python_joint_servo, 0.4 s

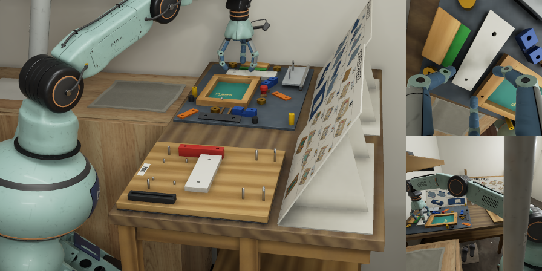R joints -40 55 37 -7 80 153, 507 437 51, 0 -1 -100, -38 -93 1, 78, tips 0 -47 147, 40 23 147, -41 23 147. Torso joints 207. Base. Camera 150 -1589 766, 10 90 -42, 99 -13 -3
arm.servo_j([-0.706, 0.967, 0.641, -0.124, 1.401, 2.677])
arm.gripper.move(0.078)
arm.move_thumb(0.000, -0.047, 0.147)
arm.move_index(0.040, 0.023, 0.147)
arm.move_middle(-0.041, 0.023, 0.147)
torso.move(0.207)
base.move(0.000, 0.000, 0.000)

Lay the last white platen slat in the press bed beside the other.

arm.servo_j([-0.705, 0.965, 0.654, -0.123, 1.388, 2.675])
